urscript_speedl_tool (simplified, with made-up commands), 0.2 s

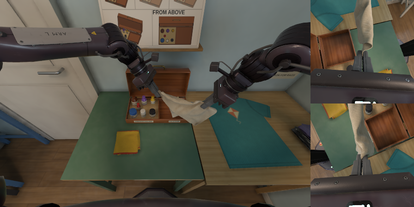R 201 360 313, -38 92 13, 34 0 94, 2. L 11 361 381, 55 81 -20, -33 0 -94, 2. Base. Head 0 48. Camera 1431, 0 75 67, 100 0 0

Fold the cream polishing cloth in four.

right: speedl(in_tool([-0.024, -0.004, 0.053, 0.00, 0.00, 0.00]), a=5)
right: rq_move(245)
left: speedl(in_tool([-0.037, 0.002, 0.045, 0.00, 0.00, 0.00]), a=5)
left: rq_move(255)
set_base([0.000, 0.000, 0.00])
set_head([0.00, 0.00])
